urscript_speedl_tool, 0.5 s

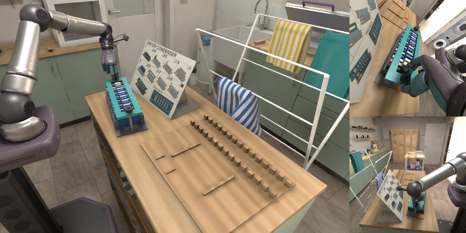R -320 508 1063, 0 100 0, 25 0 -97, 38, tips 14 19 124, 24 72 125, 5 72 125, -10 42 58, -22 41 52. Base. Camera 639, 0 59 81, 100 0 0

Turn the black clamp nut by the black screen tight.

speedl(in_tool([0.000, 0.002, -0.001, 0.00, -0.01, -2.02]), a=5)
rq_move(152)
set_thumb([0.002, 0.003, 0.000])
set_index([0.000, 0.000, 0.000])
set_middle([0.000, 0.000, 0.000])
set_ring([0.000, -0.001, 0.010])
set_little([-0.001, -0.002, 0.009])
set_base([0.000, 0.000, 0.000])
